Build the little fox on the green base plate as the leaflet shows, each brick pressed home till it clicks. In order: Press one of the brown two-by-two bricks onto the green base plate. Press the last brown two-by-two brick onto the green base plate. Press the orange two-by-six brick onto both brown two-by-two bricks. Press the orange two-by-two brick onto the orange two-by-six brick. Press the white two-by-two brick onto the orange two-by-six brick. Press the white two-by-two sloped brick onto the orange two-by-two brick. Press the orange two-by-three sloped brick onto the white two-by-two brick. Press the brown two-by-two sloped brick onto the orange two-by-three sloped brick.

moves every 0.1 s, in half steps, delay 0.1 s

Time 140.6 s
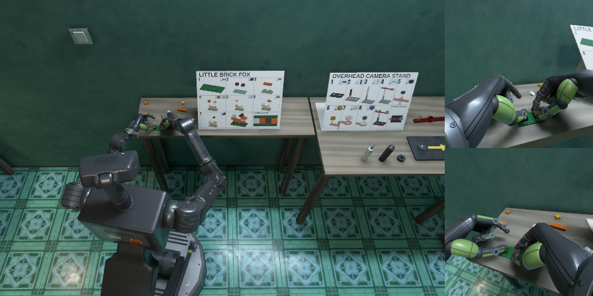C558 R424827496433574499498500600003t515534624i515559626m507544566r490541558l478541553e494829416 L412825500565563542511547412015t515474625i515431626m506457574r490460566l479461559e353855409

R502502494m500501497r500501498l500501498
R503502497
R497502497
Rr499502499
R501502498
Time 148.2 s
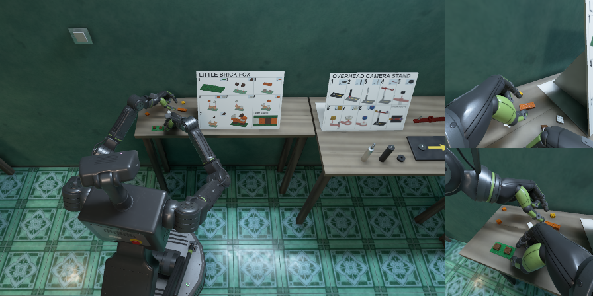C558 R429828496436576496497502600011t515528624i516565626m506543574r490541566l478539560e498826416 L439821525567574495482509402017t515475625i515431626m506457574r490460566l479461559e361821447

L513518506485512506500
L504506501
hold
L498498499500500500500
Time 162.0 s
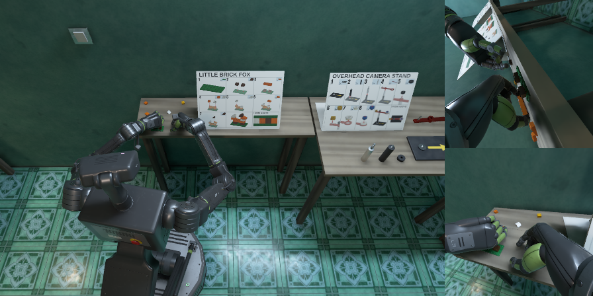C558 R438825495434576502503500600016t515525625i516568625m506544574r490540566l479539560e504827412 L414829512491547588401500490030t515488624i515430625m507455563r490457556l478458551e336834433

hold
hold
hold
L498498499
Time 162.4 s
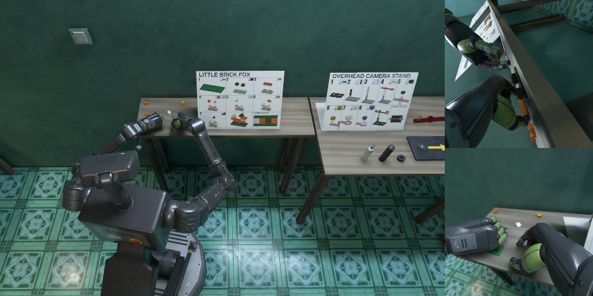C558 R438825495434576502503500600016t515525625i516568625m506544574r490540566l479539560e504827412 L414830512490547588401499489030t515488624i515430625m507455563r490457556l478458551e337834433

L498500499
L500502497
L500504497
hold
L500502500
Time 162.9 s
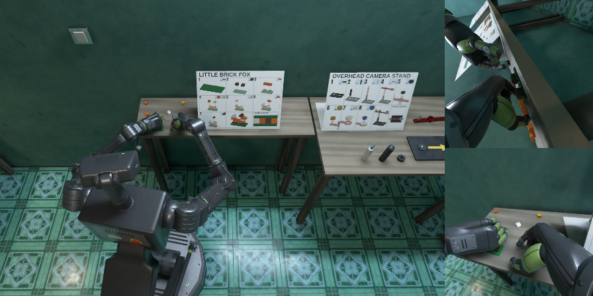C558 R438824494434576502503500600016t515525625i516568625m506544574r490540566l479539560e504827412 L414831512490547588401499489030t515488624i515430625m507455563r490457556l478458551e336834433

hold
L500504500
hold
hold
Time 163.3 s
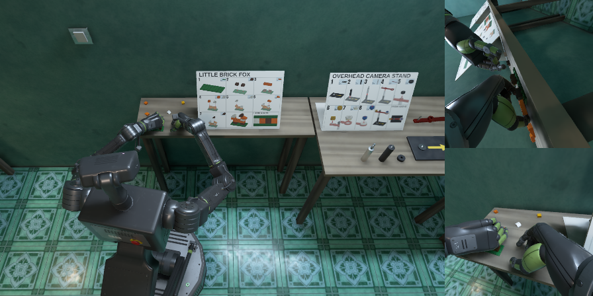C558 R438825495434576502503500600016t515525625i516568625m506544574r490540566l479539560e504827412 L414831512490547588401499489030t515488624i515431625m507455563r490457556l478458551e336834433

hold
L500500500t502492500i501507499
L500498500t501500500i500500501
Lt500502500i500498500
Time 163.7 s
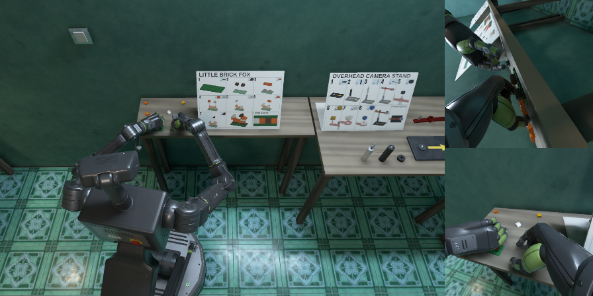C558 R438825495434576502503500600016t515525625i516568625m506544574r490540566l479539560e504827412 L414831512490547588401499489031t515488624i515430625m507455563r490457556l478458551e336834433

Lt500504500i500496500
Lt500508500i500487500m500501503r500501502l500501501
L498496499i500485500m500501506r501503503l501502505
L498490499t501506500i501486499r500501505l500501503
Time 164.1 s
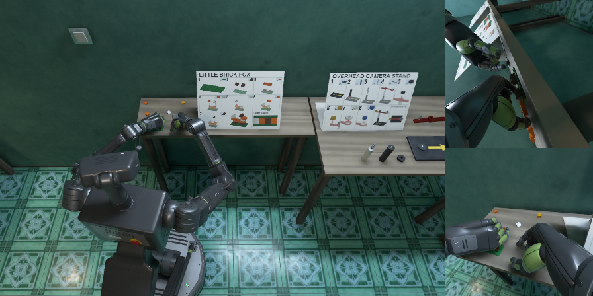C558 R438825495434576502503500600016t515525625i516568625m506544574r490540566l479539560e504827412 L414831512490547588401499489043t514496624i515418626m507456566r490458557l478459553e336834433

L498482499498500499500t501501500i501492499m500500506r500501503l501501505
L500476500486500498500t500496500i500502500m499500506r500501507l501501505
L500474503471500497500t500489500i500511500m500500503r500501504l501501503
L500466503465500495500t500495500i500504500m500500503r500500504l500501503
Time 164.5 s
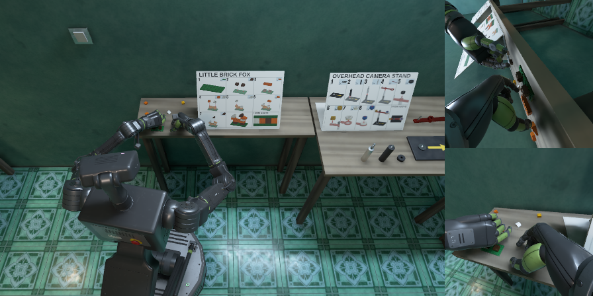C558 R438825495434576502503500600016t515525625i516568625m506544574r490540566l479539560e504827412 L414828512490553584401499489045t515495624i515414625m506457572r490460563l479461558e337832435

L499462504464500496500t500495500i500505500m500500501l500500501
L497466510464500496500t500501500i500496500
L494476516464500496500m500500501
L493488518464500496500
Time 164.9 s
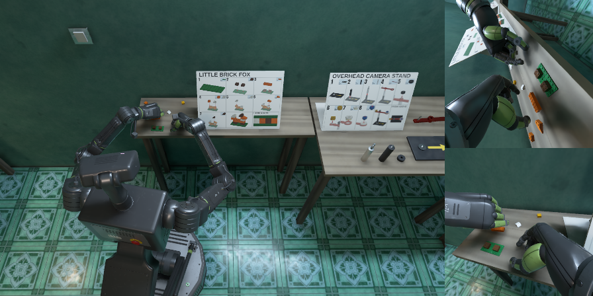C558 R438825495434576502503500600016t515525625i516568625m506544574r490540566l479539560e504827412 L414822514493576564401500489039t515490624i515417625m506457574r490460566l478461560e342821444

L494492516464500496500
L495494512464500496500
L498496509464500496500
L499494507464500496500
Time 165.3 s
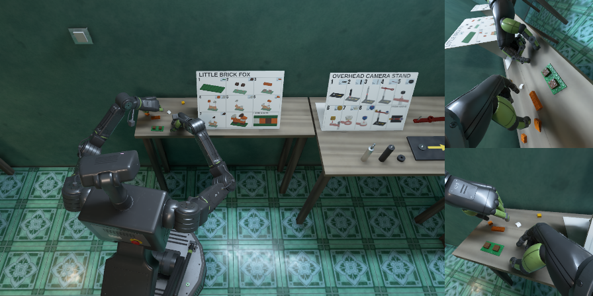C558 R438825495435576502503500600016t515525625i516568625m506544574r490540566l479539560e504827412 L413822516495591541401500489040t515491624i515416625m506457575r490460566l478461560e347814449

L498494506464500496500
L498496506464498496500
L499498504464498496500
L498496506465500495500
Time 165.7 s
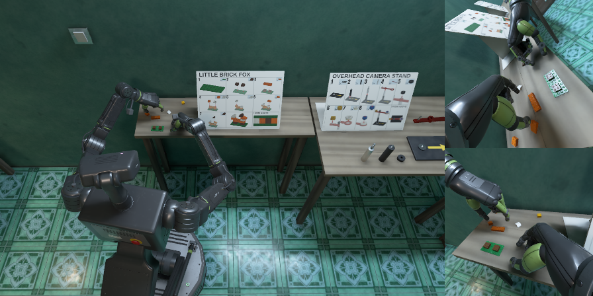C558 R438825495435576502503500600016t515525625i516568625m506544574r490540566l479539560e504827412 L413822517498598519401500489040t515491624i515416625m506457575r490460566l478461560e353808452

L498496506467500496500
L500496503480500499500
hold
L498498499500500500500
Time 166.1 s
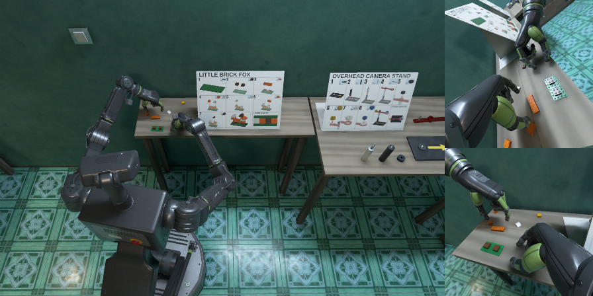C558 R438825495434576502503500600016t515525625i516568625m506544574r490540566l479539560e504827412 L413822517500600499401500489040t515491624i515416625m506457575r490460566l478461560e360799455

hold
hold
L498496496496486499500t500494500i500507500
R498496499 L496494492488474498500t500488500i500513500
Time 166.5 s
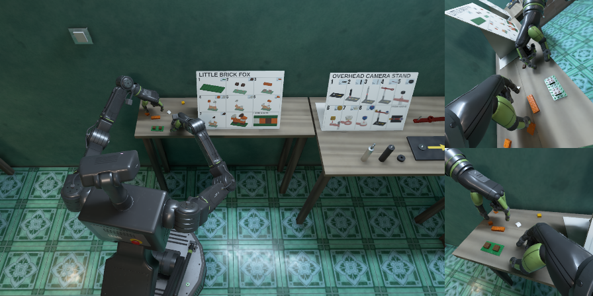C558 R438825495434576502503500600016t515525625i516568625m506544574r490540566l479539560e504827412 L413822517500600499401500488040t515491624i515416625m506457575r490460566l478461560e360799455

R488494508500498497500 L493492489484468497500i500513500
R474490522501496493500 L492490485484468494500t500490500i500512500
R458488538500494490500 L488490483485468493500t500491500i500504500
R445484551502492488500 L487490479485468493500t500493500i500504500
